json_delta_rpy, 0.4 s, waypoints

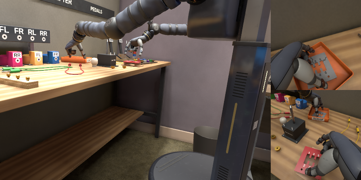R 546 24 830, -27 43 -86, 83 55 1, 53, tips 15 1 124, 15 93 125, 6 44 74, -10 40 66, -21 39 60. L 795 269 787, 22 -40 -89, -88 -47 0, 65, tips 14 8 124, 15 -102 125, 6 -44 74, -10 -40 66, -22 -39 59. Base. Camera -369 846 882, 71 -67 -22, -67 -74 7

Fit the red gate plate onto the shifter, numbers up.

{"right": {"position": {"x": -1.9, "y": -2.2, "z": -5.9}, "rotation": {"roll": -2.2, "pitch": -1.0, "yaw": 1.0}, "thumb": {"thumb_x": 0.1, "thumb_y": 0.1, "thumb_z": 0.0}, "index": {"index_x": 0.0, "index_y": 0.2, "index_z": 0.0}, "middle": {"middle_x": -0.1, "middle_y": -0.4, "middle_z": -0.5}, "ring": {"ring_x": 0.0, "ring_y": -0.1, "ring_z": -0.1}, "little": {"little_x": 0.3, "little_y": 0.0, "little_z": 0.0}}, "left": {"position": {"x": -34.4, "y": 3.8, "z": 60.4}, "rotation": {"roll": -0.4, "pitch": 0.1, "yaw": -0.8}, "grip": 0.65, "thumb": {"thumb_x": 0.2, "thumb_y": -2.0, "thumb_z": 0.4}, "index": {"index_x": 0.5, "index_y": 2.1, "index_z": 0.1}, "middle": {"middle_x": 0.0, "middle_y": -0.1, "middle_z": 0.5}, "ring": {"ring_x": -0.1, "ring_y": 0.0, "ring_z": 0.2}, "little": {"little_x": 0.7, "little_y": -0.1, "little_z": 0.1}}, "base": {"forward": -0.1, "left": 0.0, "turn_left": 0.0}}
